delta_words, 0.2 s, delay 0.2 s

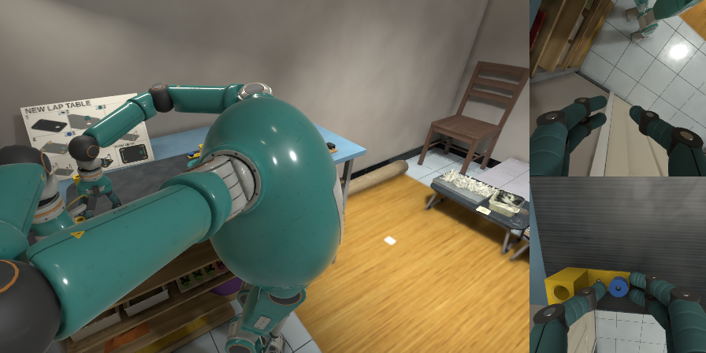R -511 576 675, -8 100 -5, 81 9 58, 27, tips 0 -22 146, 12 21 146, -12 21 147. L -372 450 370, 0 100 1, 88 1 -47, 27, tips 0 23 145, 12 -21 147, -12 -21 147. Base. Camera 1466, -1 54 84, 100 1 0

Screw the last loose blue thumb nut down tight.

R right 0 cw 1 close 9t500505500i500496500m500495500 L right 0i500500500m500500500 B500500500
